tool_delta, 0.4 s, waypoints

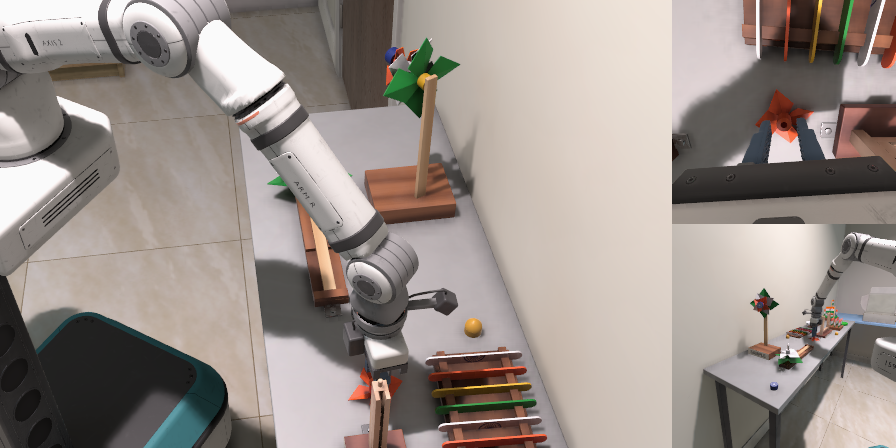R 61 1000 709, 1 100 0, 24 0 -97, 30. Base. Camera 1037, 0 70 71, 100 0 0

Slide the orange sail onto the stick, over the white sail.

R500500513500500500500 B500500500
